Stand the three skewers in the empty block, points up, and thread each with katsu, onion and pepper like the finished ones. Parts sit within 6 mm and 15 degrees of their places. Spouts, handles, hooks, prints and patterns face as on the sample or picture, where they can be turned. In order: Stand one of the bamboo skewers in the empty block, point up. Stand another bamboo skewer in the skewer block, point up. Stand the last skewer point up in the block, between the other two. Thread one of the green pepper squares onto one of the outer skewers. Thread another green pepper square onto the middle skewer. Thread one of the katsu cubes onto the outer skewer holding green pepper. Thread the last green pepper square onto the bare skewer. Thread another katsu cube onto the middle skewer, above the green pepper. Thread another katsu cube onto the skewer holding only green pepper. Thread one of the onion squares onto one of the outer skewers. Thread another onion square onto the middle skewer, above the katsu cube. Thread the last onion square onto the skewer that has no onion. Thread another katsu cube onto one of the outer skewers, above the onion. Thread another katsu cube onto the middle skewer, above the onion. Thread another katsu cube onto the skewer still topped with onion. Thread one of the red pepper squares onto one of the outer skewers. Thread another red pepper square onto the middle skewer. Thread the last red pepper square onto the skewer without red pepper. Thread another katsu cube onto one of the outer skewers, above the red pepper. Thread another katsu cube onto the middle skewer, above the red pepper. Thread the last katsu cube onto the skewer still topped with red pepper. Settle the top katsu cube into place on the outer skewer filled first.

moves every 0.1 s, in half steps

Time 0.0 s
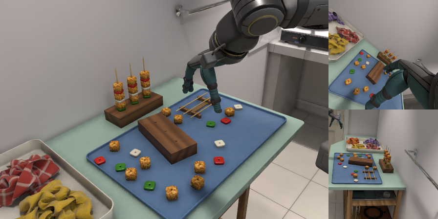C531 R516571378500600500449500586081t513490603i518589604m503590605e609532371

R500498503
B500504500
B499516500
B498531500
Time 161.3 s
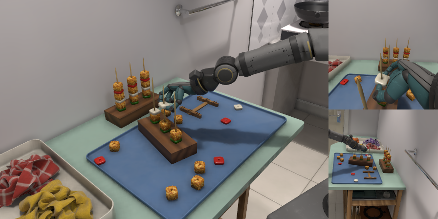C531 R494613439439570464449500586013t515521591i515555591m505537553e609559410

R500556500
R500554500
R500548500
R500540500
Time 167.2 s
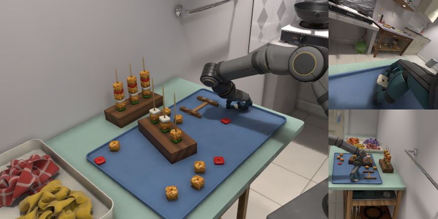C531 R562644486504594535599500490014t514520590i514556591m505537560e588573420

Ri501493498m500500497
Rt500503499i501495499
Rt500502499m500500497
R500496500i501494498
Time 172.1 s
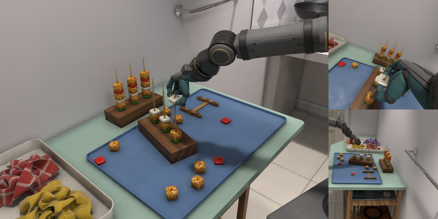C531 R502602427470594484454500589013t514521590i514555591m505538553e602548380

R500552500
R501552498
R501552498
R502552501e497504521
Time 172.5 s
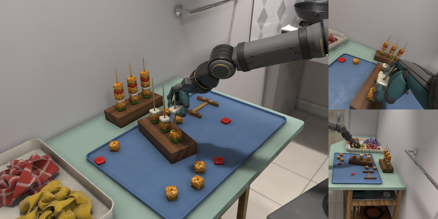C531 R502609426470594484454500589013t515521590i514556591m505538553e601549382

R502554501
R502554504
R502554501
R502552501
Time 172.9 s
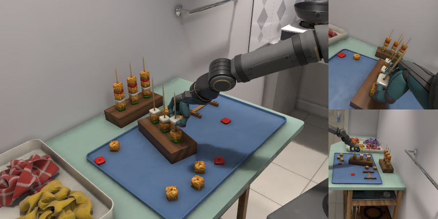C531 R502619426470594484454500589013t515521590i514556591m505538553e600549385

R502546501
R502538501
R502526501
hold
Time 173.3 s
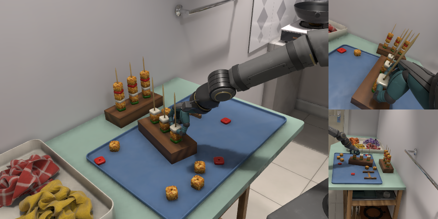C531 R502625426470594484454500589013t515521590i514556591m505538553e598550387

hold
hold
hold
hold
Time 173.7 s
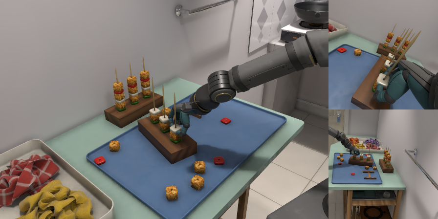C531 R502625426470594484454500589013t515521590i514556591m505538553e598550387

hold
hold
R502500501t499505498i501493498
R500498503t500500499i500499500
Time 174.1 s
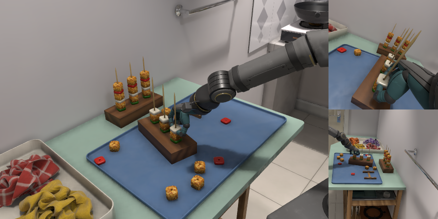C531 R502625426470594484454500589013t515521590i514556591m505538553e598550387

Rt500499500i500501500
Rt500498500
Rt500497500i500501499
R503496503t500497500i500502499
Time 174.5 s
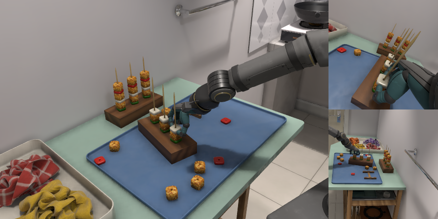C531 R502625426470594484454500589017t515519590i514558591m505538553e598550387

R507484504t499491500i499510499m500499504
R510468506t498493500i499509500m500498506
R515442510500502500500t499496500i499506501m500498506
R519418511502504501500m500500505
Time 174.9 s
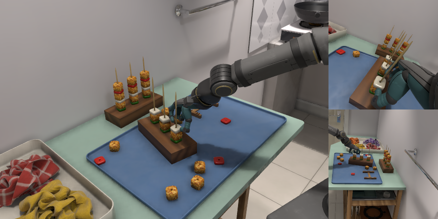C531 R504620427470594484454500589027t513512590i513567591m505536558e600549385

R518394507502510504500m500501504
R509382502502516507500
R496382499502522507500
R485390495501526508500m500500501
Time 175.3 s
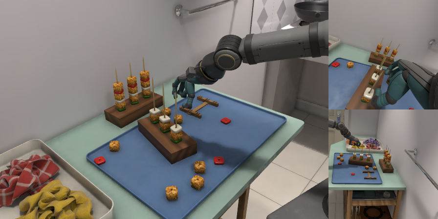C531 R506603428466593488461498592028t513512591i513567592m505537562e603548375

R481414494501524508500
R480440496501518508500
R486470498500510506500
hold
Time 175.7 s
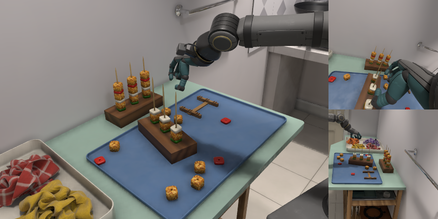C531 R502587427460591494474495596028t513512591i513567592m505537562e603548376

hold
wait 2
Rt500499503i499502504
Rt501493510i499509511
Rt501486513i500517512
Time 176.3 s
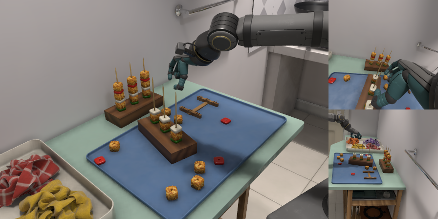C531 R502587427460591494474495597031t514510594i512570597m505537562e603548376

Rt499481509i501518507
Rt499485503
hold
Ri500501500
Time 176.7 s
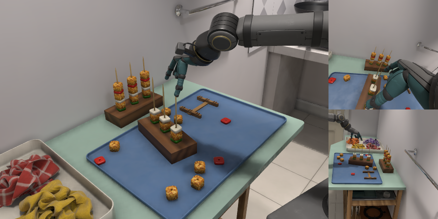C531 R502587427460591494474495597059t513491603i513589604m505537562e603548376

Rt500498500
hold
hold
R490486499499506507500t500510501i500495501
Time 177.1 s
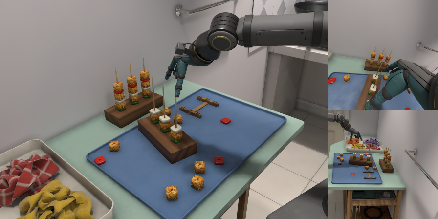C531 R501587427460591494475495597061t513489603i513589604m505537562e603548376

R474476496500512513500t500512501i500490501
R456476493498516517500t500511501i500489501
R441488495497516519500t499511500i500487500
R428512498495516522500t499504500i500496500
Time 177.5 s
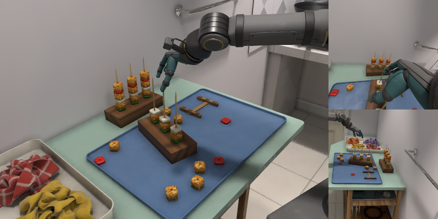C531 R493584426450586497485494599039t513504605i513574605m505537562e600549382

R418536501493514523500t500511500i500490500m500500498
R416564502493512523500t500503500i500497500m499500500
R420584505493510523500t500506500i500492500m500500499
R428598507493510520500t500499500i500501500m500500501e438538542
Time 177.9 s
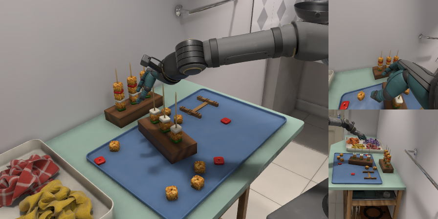C531 R477595427438578498493497600030t513510605i513568605m505537562e590554392

R437606509494510516500
R446610511495512515500
R453612512497510513500i500501500
R463610513497510510500
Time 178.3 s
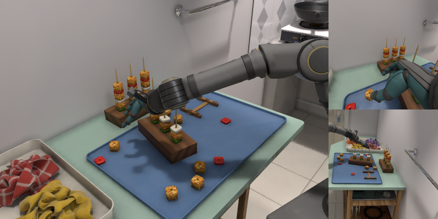C531 R467616429431573500500499600033t513508605i513570605m505537562e578562398

R471600512498510509500
R481580510498510506500
R488556508
R495530506500504503500
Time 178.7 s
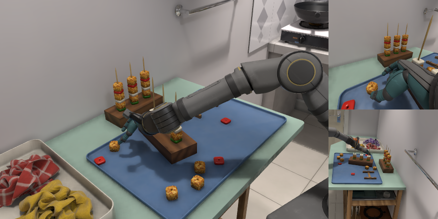C531 R463630430429571503505500600033t513508605i513570605m505537562e570569399

hold
hold
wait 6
R502498504
hold
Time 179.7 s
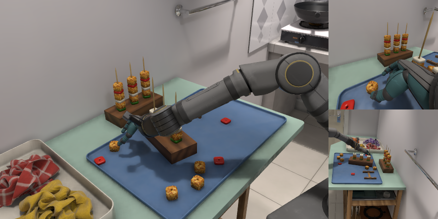C531 R463630431429570504505500600033t513508605i513570605m505537562e569570399

hold
R502498501
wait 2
R487512500t500504500i500495500
R473524501
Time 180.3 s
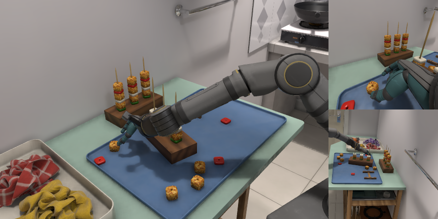C531 R461631431429570504505500600030t513510605i513568605m505537562e569570400

R465536501500500497500t500504500i500495500
R470536501t500504500i500495500
R483528501t500504500i500495500
R493518499t500504500i500495500
